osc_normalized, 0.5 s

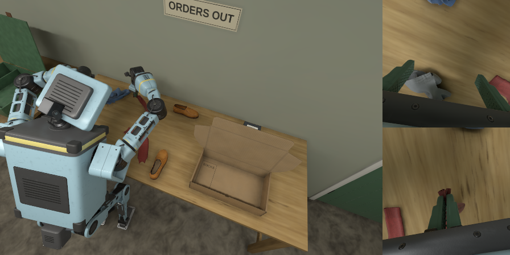R 624 -129 152, 4 24 -97, 99 -16 0, 4. L 491 89 170, 0 0 -100, 0 -100 0, 110. Base. Camera -269 -641 1071, 60 6 -79, 19 -98 6

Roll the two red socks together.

[-0.244, -0.212, 0.517, 0.142, -0.020, -0.033, 0.97, 0.000, 0.000, 0.000, 0.000, 0.000, 0.000, -1.00, 0.000, 0.000, 0.000]
